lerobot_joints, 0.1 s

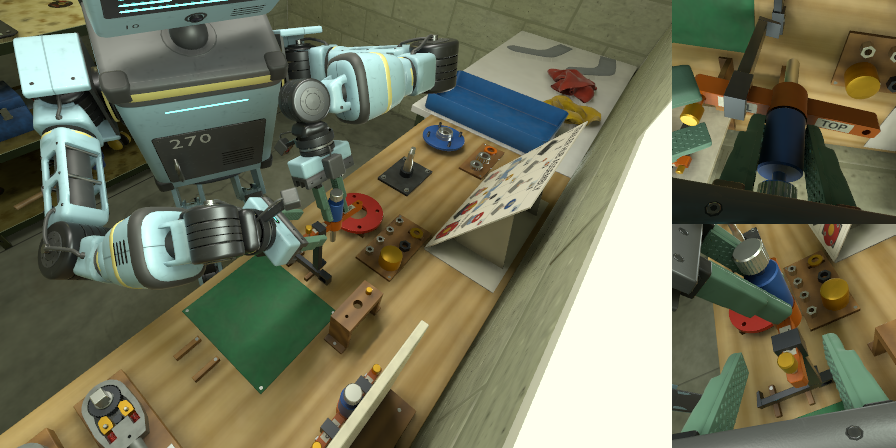R joints 93 9 -49 82 -80 83 -36, 487 93 216, -29 76 -58, 95 27 -13, 60. L joints 136 38 -93 125 -98 95 -77, 466 158 216, 44 13 -89, -30 95 -1, 30. Torso joints 420. Base. Camera 871 -70 701, -57 33 -75, 43 90 7
{"right_j1.pos": 92.9, "right_j2.pos": 8.5, "right_j3.pos": -48.9, "right_j4.pos": 82.1, "right_j5.pos": -79.5, "right_j6.pos": 83.4, "right_j7.pos": -35.7, "right_grip.pos": 55, "left_j1.pos": 135.7, "left_j2.pos": 38.3, "left_j3.pos": -93.1, "left_j4.pos": 124.5, "left_j5.pos": -97.9, "left_j6.pos": 94.8, "left_j7.pos": -77.5, "left_grip.pos": 27, "t1.pos": 419.7, "forward.pos": 0.0, "left.pos": 0.0, "turn_left.pos": 0.0}

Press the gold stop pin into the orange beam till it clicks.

{"right_j1.pos": 89.6, "right_j2.pos": 8.4, "right_j3.pos": -47.3, "right_j4.pos": 79.1, "right_j5.pos": -73.9, "right_j6.pos": 82.8, "right_j7.pos": -25.7, "right_grip.pos": 55, "left_j1.pos": 135.8, "left_j2.pos": 38.2, "left_j3.pos": -92.9, "left_j4.pos": 124.6, "left_j5.pos": -97.7, "left_j6.pos": 94.9, "left_j7.pos": -77.4, "left_grip.pos": 0, "t1.pos": 419.9, "forward.pos": 0.0, "left.pos": 0.0, "turn_left.pos": 0.0}
